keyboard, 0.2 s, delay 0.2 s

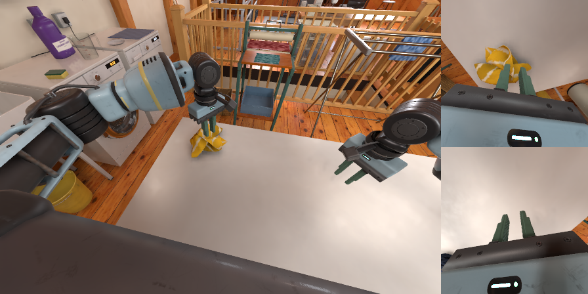R 366 402 227, -1 100 0, -46 -1 89, 24. L -40 384 397, 1 100 -3, -72 -1 -69, 20. Base. Head 12 50. Camera 1316, 0 77 64, 100 0 0

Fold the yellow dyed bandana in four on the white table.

L> d10 f9 w10 q8
